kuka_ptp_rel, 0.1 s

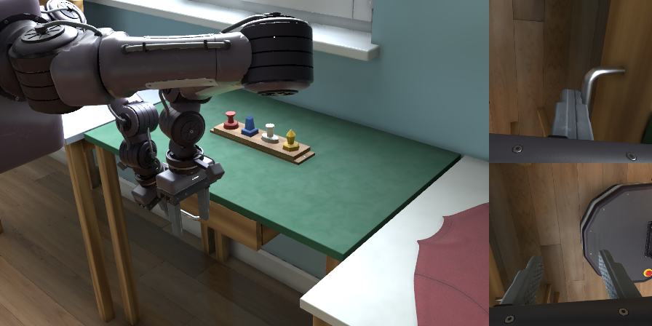R joints 99 56 -124 134 -67 -14 73, 302 -207 810, 0 0 -100, -100 0 0, 59. L joints 78 9 -127 91 -48 -32 79, 435 28 665, 34 0 -94, 94 0 34, 0. Torso joints 688. Base. Camera -292 -917 1430, 64 60 -47, 67 -74 -4

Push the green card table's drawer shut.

R: PTP_REL {A1 0.01, A2 -0.04, A3 0.03, A4 -0.08, A5 -0.01, A6 0.09, A7 -0.02}
L: PTP_REL {A1 0.02, A2 -0.01, A3 0.06, A4 -0.42, A5 0.11, A6 0.33, A7 -0.34}
L: GRIP(0.4)
